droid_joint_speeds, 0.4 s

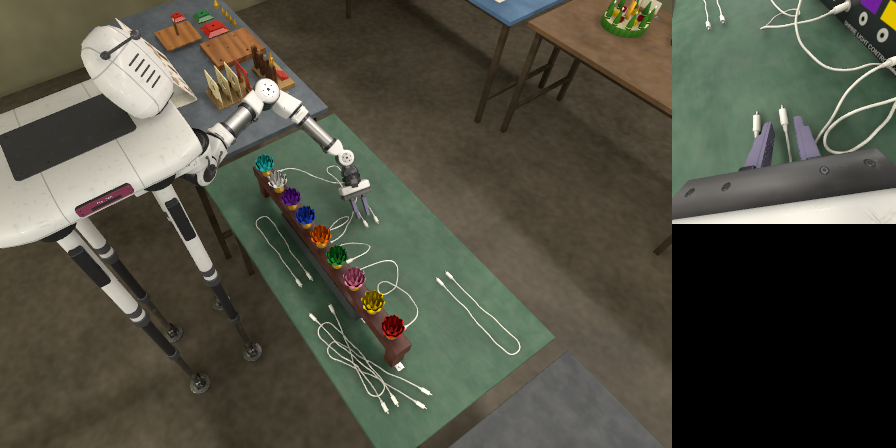R joints -26 99 125 95 23 30 84, 704 -277 836, -14 -70 -70, -98 19 1, 29. Torso joints 680. Base. Camera 53 -1069 2248, 32 47 -82, 81 -58 -2

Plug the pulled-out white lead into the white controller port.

[0.11, -0.07, 0.05, -0.07, -0.02, -0.07, 0.02, 0.74, -0.002, 0.000, 0.000, 0.000]
